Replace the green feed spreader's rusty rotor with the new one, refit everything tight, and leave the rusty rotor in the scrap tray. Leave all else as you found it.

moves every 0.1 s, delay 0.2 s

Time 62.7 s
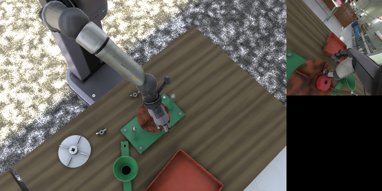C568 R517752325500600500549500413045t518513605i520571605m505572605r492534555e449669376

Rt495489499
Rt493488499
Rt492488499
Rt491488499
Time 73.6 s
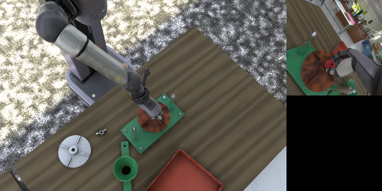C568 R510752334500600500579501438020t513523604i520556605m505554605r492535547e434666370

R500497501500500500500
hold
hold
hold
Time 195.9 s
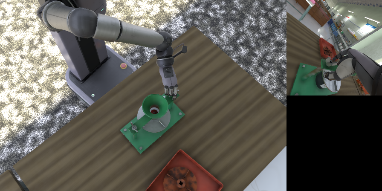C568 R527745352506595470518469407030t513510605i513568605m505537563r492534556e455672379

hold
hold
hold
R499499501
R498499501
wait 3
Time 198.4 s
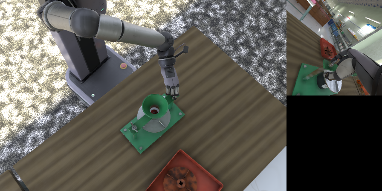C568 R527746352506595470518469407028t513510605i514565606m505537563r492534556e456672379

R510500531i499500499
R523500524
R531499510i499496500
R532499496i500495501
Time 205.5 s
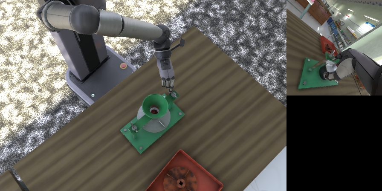C568 R525747361505595470515470406030t512510605i512569605m505537563r492534556e457672381

R498495500
R493489498t500496500i503496500
R490478502498500498500t500488500i503506501
R488468510495502495500i501511501
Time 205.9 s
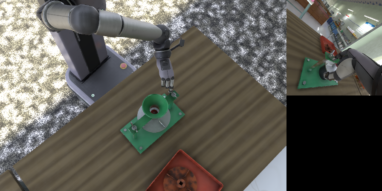C568 R525746360505595470515470406029t512510605i513567606m505537563r492534556e456671381

R483469522491504491500i499513500
R479476531488506488500i497508499
R477483537486507485500
R476486538486508484500i498502499
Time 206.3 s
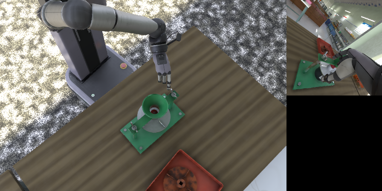C568 R521738363509594466512465407044t512499605i516576607m505537563r492534556e451666383

R476487537486508485500
R478488534487508486500
R482490528489506488500
R487493521492505491500
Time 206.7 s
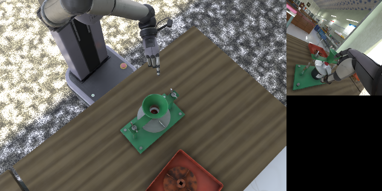C568 R513732375522584450497449414048t513498605i513580605m505537563r492534556e452660392

R492496513
hold
hold
hold
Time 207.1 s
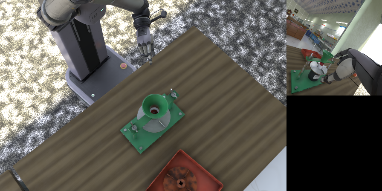C568 R508729382528575440485442420048t513498605i513580605m505537563r492534556e454659400

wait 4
R501500500
hold
hold
hold
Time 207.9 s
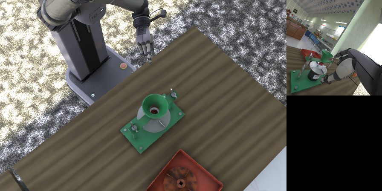C568 R508729382528575440485442420048t513498605i513580605m505537563r492534556e454658400

hold
hold
hold
hold
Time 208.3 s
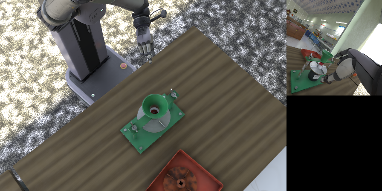C568 R508729382528575440485442420048t513498605i513580605m505537563r492534556e454659400

hold
hold
hold
hold
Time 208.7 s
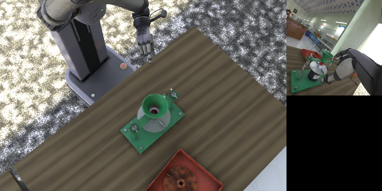C568 R508729382528575440485442420048t513498605i513580605m505537563r492534556e454659400

done
